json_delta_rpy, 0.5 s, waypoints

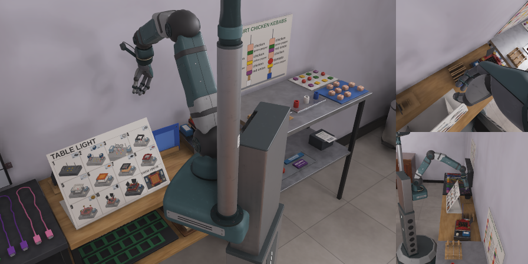R 524 -276 364, 27 49 -83, -8 -84 -53, 14, tips 15 33 124, 24 61 125, 6 61 125. Base. Camera -318 836 1033, 38 -75 -54, -90 -43 -3

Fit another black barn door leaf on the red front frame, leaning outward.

{"arm": {"position": {"x": 120.1, "y": 97.5, "z": -123.9}, "rotation": {"roll": 5.1, "pitch": 0.2, "yaw": -11.3}, "thumb": {"thumb_x": 0.0, "thumb_y": 0.9, "thumb_z": 0.0}, "index": {"index_x": 0.0, "index_y": 0.1, "index_z": 0.0}, "middle": {"middle_x": 0.0, "middle_y": 0.1, "middle_z": 0.0}}, "base": {"forward": 0.1, "left": 0.0, "turn_left": 0.0}}
